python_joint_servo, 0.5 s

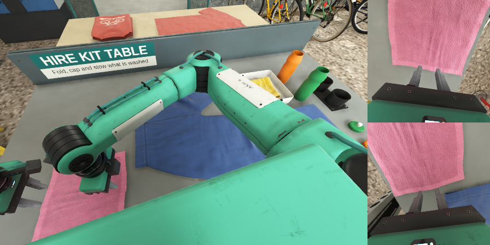R joints 82 -5 -91 113 82 -93 41, 310 137 70, 0 -1 -100, 97 -22 0, 33. L joints 80 86 -90 143 82 -85 -39, 332 347 68, 0 0 -100, -99 13 0, 36. Torso joints 564. Base. Camera 122 -20 544, 55 -19 -82, -32 -95 0
right.servo_j([1.425, -0.081, -1.596, 1.981, 1.434, -1.628, 0.716])
right.gripper.move(0.033)
left.servo_j([1.404, 1.497, -1.578, 2.504, 1.424, -1.477, -0.685])
left.gripper.move(0.036)
torso.move(0.564)
base.move(0.000, 0.000, 0.000)

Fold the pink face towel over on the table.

right.servo_j([1.386, -0.103, -1.659, 1.952, 1.375, -1.585, 0.617])
left.servo_j([1.333, 1.490, -1.624, 2.492, 1.326, -1.411, -0.677])
